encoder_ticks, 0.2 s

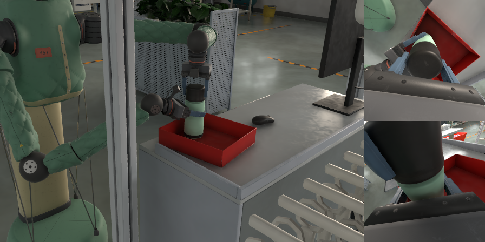R joints 37 3 -53 103 -137 44 -7, 692 351 112, 32 91 -26, 95 -33 1, 77. L joints 81 62 -75 116 -91 98 -6, 689 337 193, -1 0 -100, 85 52 -1, 77. Torso joints 712. Camera 1733 -757 726, -65 64 -40, 69 72 3
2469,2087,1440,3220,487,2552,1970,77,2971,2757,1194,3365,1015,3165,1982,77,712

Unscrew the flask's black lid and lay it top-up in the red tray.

2466,2088,1440,3218,488,2550,1970,67,2961,2757,1201,3368,1006,3164,2312,67,717
